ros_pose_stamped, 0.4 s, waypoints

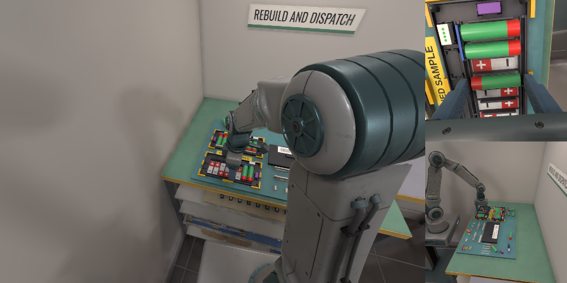R 405 160 37, 0 0 -100, -100 8 0, 72. Base. Camera 3 165 585, 69 13 -72, 18 -98 0
pose: {position: {x: 0.4048, y: 0.1595, z: 0.0370}, orientation: {x: 0.679, y: -0.734, z: -0.002, w: 0.001}}
gripper: {position: 0.0719}
base: {forward: 0.0000, left: 0.0000, turn_left: 0.000}

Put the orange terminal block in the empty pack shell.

pose: {position: {x: 0.3979, y: 0.1337, z: 0.0809}, orientation: {x: 0.651, y: -0.758, z: -0.022, w: -0.027}}
gripper: {position: 0.0459}
